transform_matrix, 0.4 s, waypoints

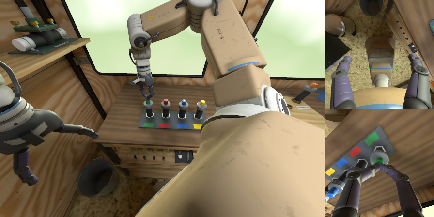R 420 -372 170, 0 -1 -100, 100 -4 0, 0, tips 0 -6 145, 0 4 145. L 347 -1 253, 0 0 -100, 0 -100 0, 126, tips 0 75 146, 0 -74 147. Base. Head -52 45. Camera 76 -64 542, 43 -56 -71, -79 -62 0
right matrix: 0.037 0.999 0.001 0.420 0.999 -0.037 -0.006 -0.372 -0.006 0.001 -1.000 0.170; gripper: 0.000; thumb: 0.000 -0.006 0.145; index: 0.000 0.004 0.145
left matrix: 1.000 0.000 -0.001 0.347 0.000 -1.000 0.001 -0.001 -0.001 -0.001 -1.000 0.253; gripper: 0.126; thumb: 0.000 0.075 0.146; index: 0.000 -0.074 0.147
base: 0.000 0.000 0.000
head: -0.907 0.786

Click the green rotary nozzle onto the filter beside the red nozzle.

right matrix: 0.037 0.999 -0.006 0.420 0.999 -0.037 -0.006 -0.372 -0.006 -0.006 -1.000 0.170; thumb: 0.000 0.019 0.130; index: 0.000 -0.031 0.121
left matrix: 1.000 0.000 -0.001 0.348 0.000 -1.000 0.002 -0.002 -0.001 -0.002 -1.000 0.252
